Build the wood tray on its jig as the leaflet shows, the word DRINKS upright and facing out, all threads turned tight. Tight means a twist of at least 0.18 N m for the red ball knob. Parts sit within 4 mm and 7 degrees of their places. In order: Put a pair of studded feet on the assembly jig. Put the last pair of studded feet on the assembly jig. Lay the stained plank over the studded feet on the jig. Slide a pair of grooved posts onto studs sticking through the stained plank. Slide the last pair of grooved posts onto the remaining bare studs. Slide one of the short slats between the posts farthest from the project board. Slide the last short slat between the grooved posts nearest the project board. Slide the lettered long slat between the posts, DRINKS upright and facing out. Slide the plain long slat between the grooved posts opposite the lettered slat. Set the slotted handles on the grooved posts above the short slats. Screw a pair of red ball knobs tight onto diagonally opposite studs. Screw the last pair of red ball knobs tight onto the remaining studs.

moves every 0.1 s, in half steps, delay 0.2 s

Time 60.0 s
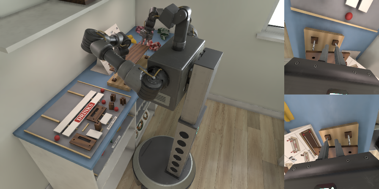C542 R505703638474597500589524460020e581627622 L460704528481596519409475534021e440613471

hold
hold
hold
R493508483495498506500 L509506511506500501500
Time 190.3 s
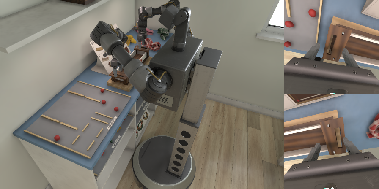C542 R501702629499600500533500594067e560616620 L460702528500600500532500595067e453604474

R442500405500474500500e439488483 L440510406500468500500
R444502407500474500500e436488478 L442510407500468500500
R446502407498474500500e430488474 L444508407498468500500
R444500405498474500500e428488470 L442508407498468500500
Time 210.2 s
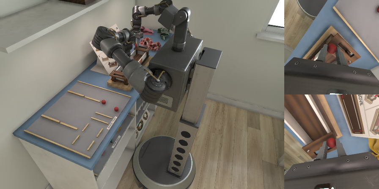C542 R491703636499600500420500560027e547616617 L475704530500600500401500485028e453612477

hold
hold
R500492500
R498474498
R496460498e497472492
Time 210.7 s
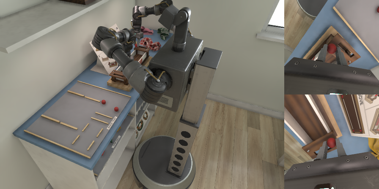C542 R491703636499600500420499560027e547616617 L475704530500600500401500485028e453612477

R498460496
R500474498
R500490500
hold
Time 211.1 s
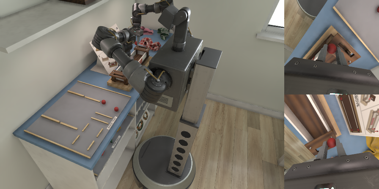C542 R491697636499600500420500560027e547611616 L475704530500600500401500485028e453612477

hold
hold
hold
hold
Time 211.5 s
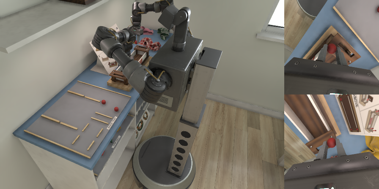C542 R491696636500600500420500560027e547611616 L475704530500600500401500485028e453612477

hold
hold
R500516496
R499530494
R500534496
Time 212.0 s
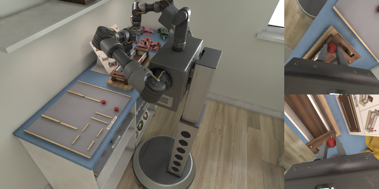C542 R491696636499600500420500560027e547611616 L475704530500600500401500485028e453612477

R500528498
R500522498
R500518498
R500510498
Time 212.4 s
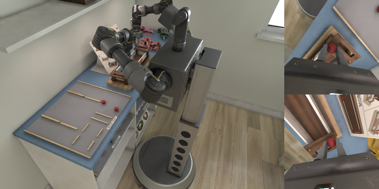C542 R491702636500600500420500560027e546614617 L475704530500600500401500485028e453612477

hold
hold
R502502502
R502496502
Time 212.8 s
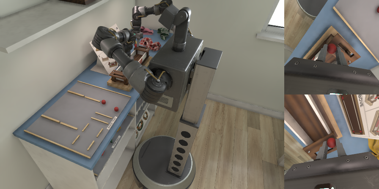C542 R490703635499600500420499560027e546615617 L476704530500600500401500485028e453612477

R501496506
R501498508
R502506504
R500510502
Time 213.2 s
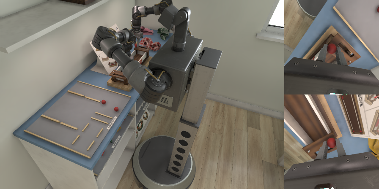C542 R490703636499600500420500560027e546615617 L475704530500600500401500485028e453612477

hold
hold
hold
R498502500
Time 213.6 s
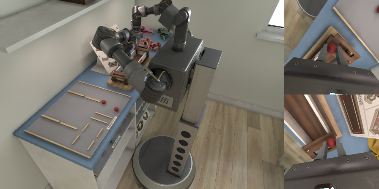C542 R491703637499600500420500560027e546615617 L475704530500600500401500485028e453612477

R498496500
R496502500
R498508498
R500510498
hold
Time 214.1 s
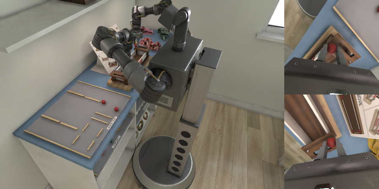C542 R490703637499600500420500560027e546615617 L475704530500600500401500485028e453612477

R500510500
hold
hold
R502492498
R502474498
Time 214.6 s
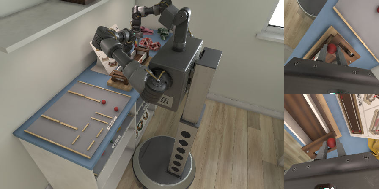C542 R490703637499600500420499560027e545615617 L476704530500600500401500485028e453612477

R502460498
R502460496
R502474496
hold
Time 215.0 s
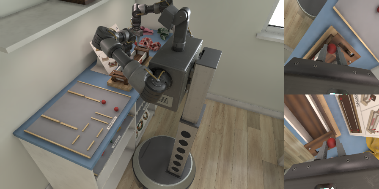C542 R490698636499600500420500560027e547613617 L475704530500600500401500485028e453612477

hold
hold
hold
hold
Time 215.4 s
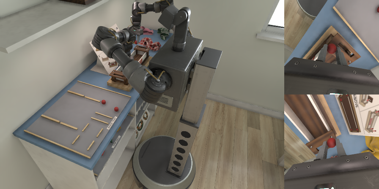C542 R490696636499600500420500560027e547611616 L475704530500600500401500485028e453612477

hold
hold
hold
R502514498
R504530496
